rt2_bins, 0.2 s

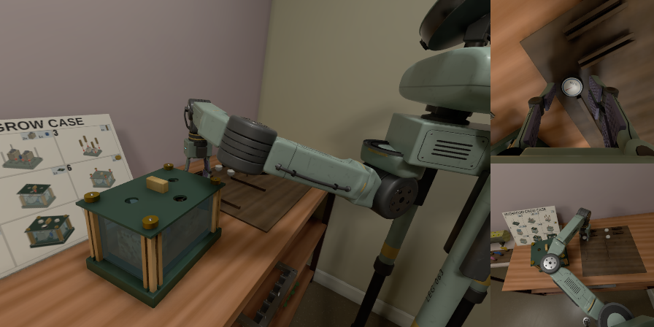R 767 -75 46, 0 0 -100, -67 -74 0, 54. Base. Camera 401 586 395, 27 -90 -34, -94 -32 11

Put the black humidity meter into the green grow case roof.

0 128 127 123 128 128 128 140 128 128 128
